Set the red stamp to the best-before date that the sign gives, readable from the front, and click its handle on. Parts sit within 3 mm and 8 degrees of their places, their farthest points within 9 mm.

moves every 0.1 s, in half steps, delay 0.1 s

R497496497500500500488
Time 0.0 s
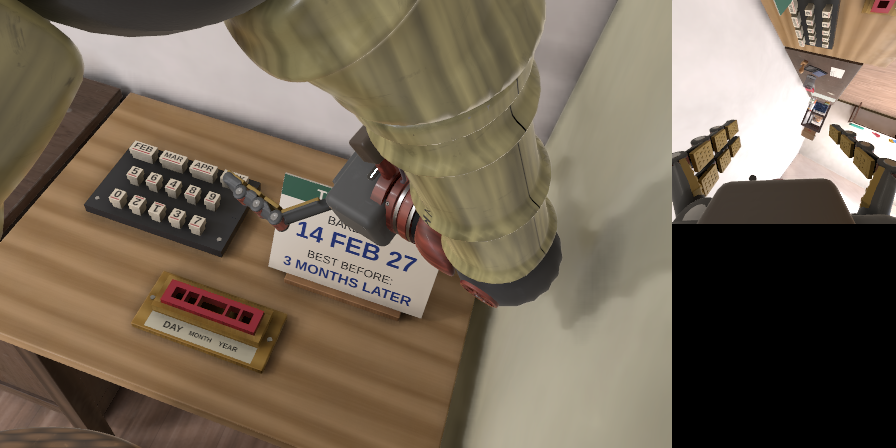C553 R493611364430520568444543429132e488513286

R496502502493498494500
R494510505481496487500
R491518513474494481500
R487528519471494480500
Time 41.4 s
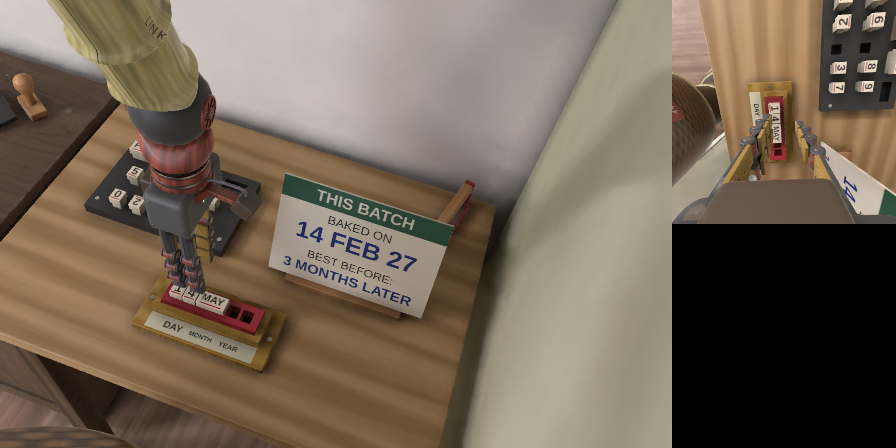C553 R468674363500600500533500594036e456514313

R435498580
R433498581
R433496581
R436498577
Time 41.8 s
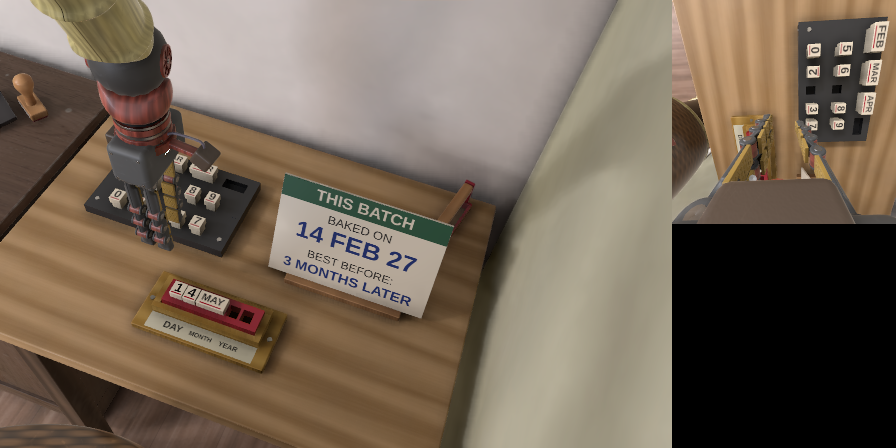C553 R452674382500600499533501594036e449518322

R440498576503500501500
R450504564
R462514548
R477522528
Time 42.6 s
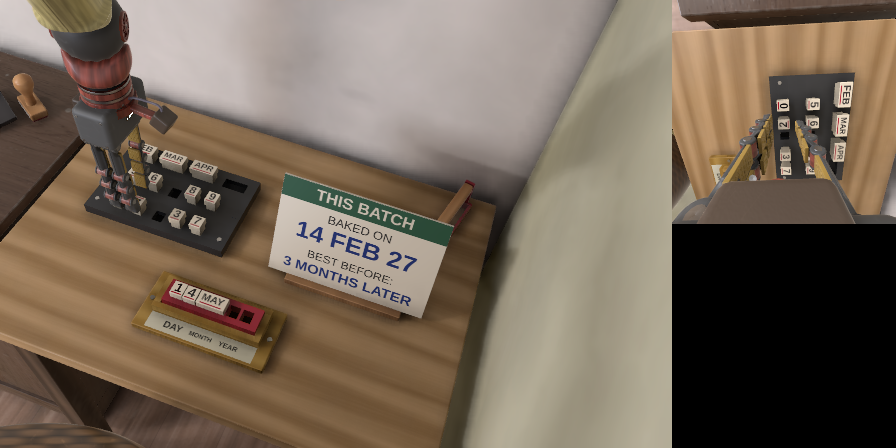C553 R438680399500600500533500594036e441528335

hold
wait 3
R504498498
hold
hold
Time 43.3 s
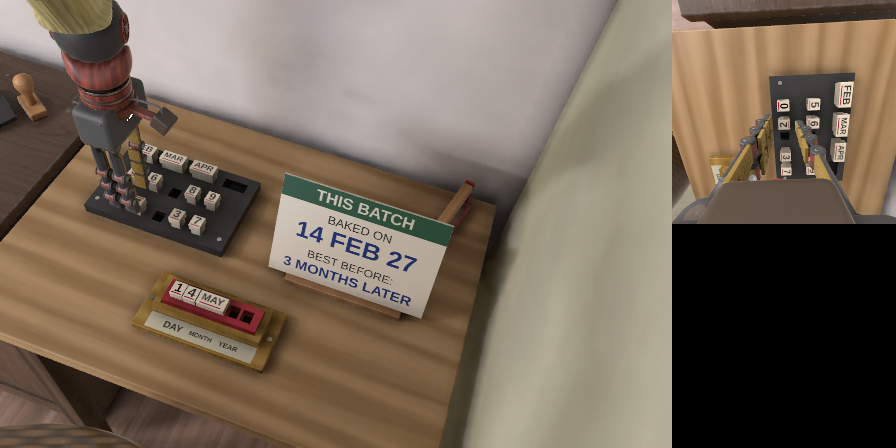C553 R438680399500600500533500594036e441528335

hold
R502502499
R502510499
R502518499
R502520499
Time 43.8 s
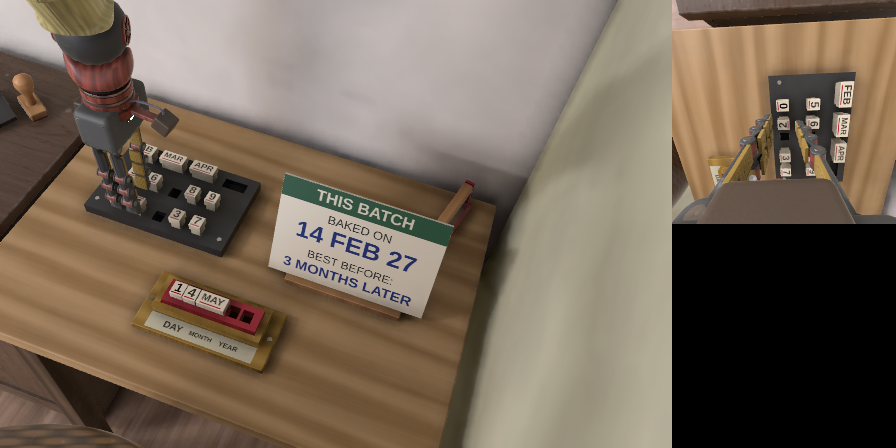C553 R438681399500600500533500594036e441529335

R501516497
R501510497
hold
hold
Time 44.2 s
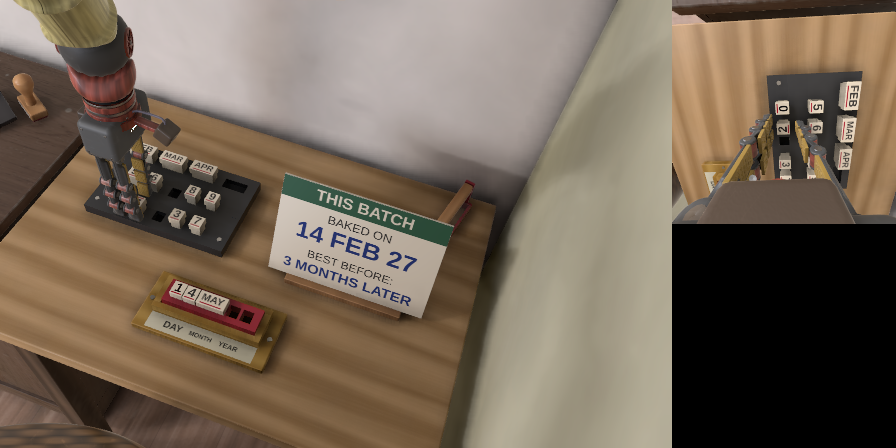C553 R438685399500600500533500594036e441531337

R502496499500500500464
hold
hold
hold
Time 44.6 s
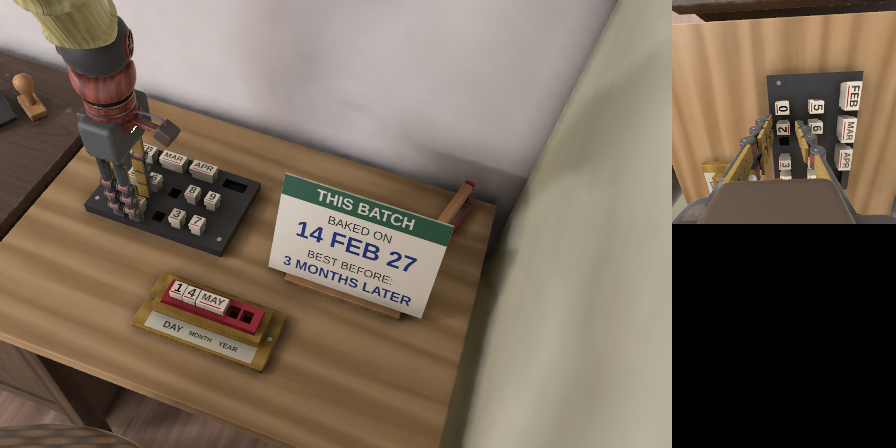C553 R438685399500600500533500594036e441532338

hold
hold
hold
hold
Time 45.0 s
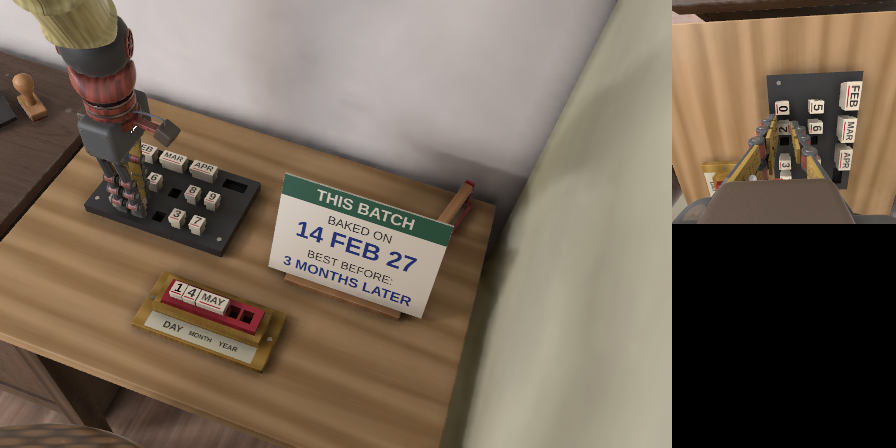C553 R438685399500600500533500594020e441532338

hold
hold
hold
hold
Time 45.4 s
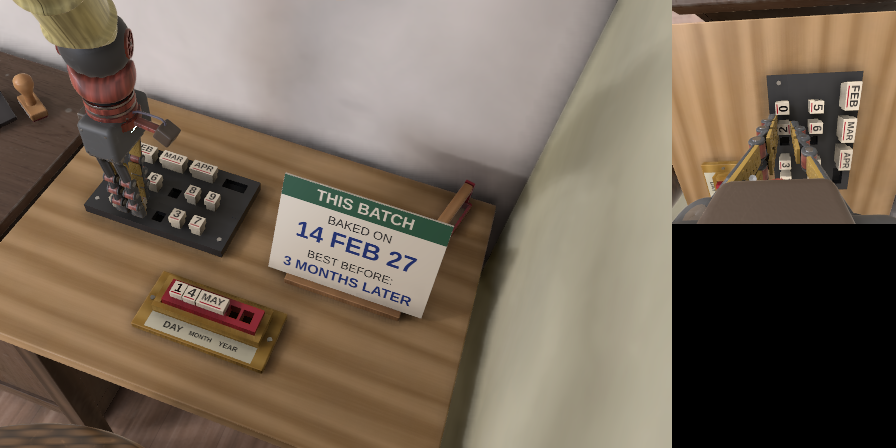C553 R438685399500600500533500594019e441532338

hold
hold
R502488499
R502478499
